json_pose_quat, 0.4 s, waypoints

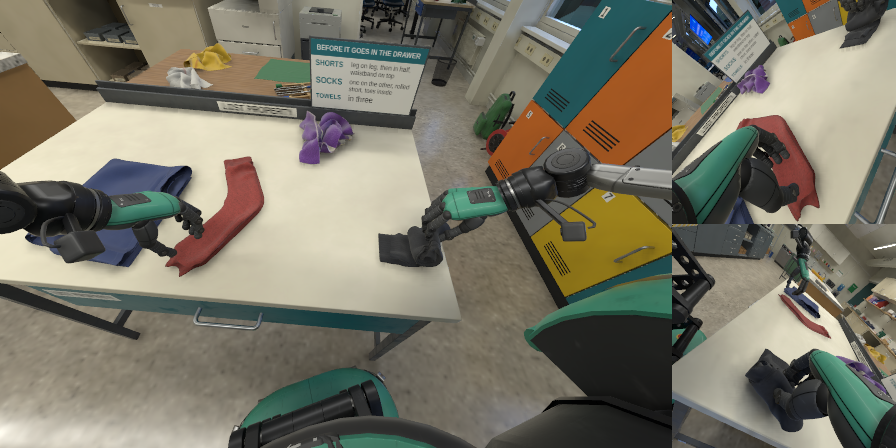R 358 -342 839, 5 12 -99, 40 91 13, 4, tips 20 46 122, 20 67 125, 4 63 125, -12 60 122, -28 61 109. L 469 165 852, 0 0 -100, -66 75 0, 36, tips 15 -21 124, 21 -72 125, 4 -73 125, -13 -73 121, -28 -74 109. Base. Head -17 41. Camera 162 -25 1226, 58 -22 -79, -29 -96 6
{"right": {"position": [0.358, -0.342, 0.839], "rotation": [0.012, 0.206, 0.976, 0.063], "gripper": 0.004, "thumb": [0.020, 0.046, 0.122], "index": [0.020, 0.067, 0.125], "middle": [0.004, 0.063, 0.125], "ring": [-0.012, 0.060, 0.122], "little": [-0.028, 0.061, 0.109]}, "left": {"position": [0.469, 0.165, 0.852], "rotation": [0.002, 0.354, -0.935, 0.001], "gripper": 0.036, "thumb": [0.015, -0.021, 0.124], "index": [0.021, -0.072, 0.125], "middle": [0.004, -0.073, 0.125], "ring": [-0.013, -0.073, 0.121], "little": [-0.028, -0.074, 0.109]}, "base": [0.000, 0.000, 0.000], "head": [-0.300, 0.720]}

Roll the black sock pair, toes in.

{"right": {"position": [0.357, -0.343, 0.840], "rotation": [0.007, 0.202, 0.978, 0.054], "gripper": 0.000, "thumb": [0.020, 0.074, 0.105], "index": [0.020, 0.046, 0.118], "middle": [0.005, 0.055, 0.121], "ring": [-0.012, 0.060, 0.121]}, "left": {"position": [0.469, 0.166, 0.852], "index": [0.021, -0.072, 0.126], "little": [-0.028, -0.075, 0.109]}}
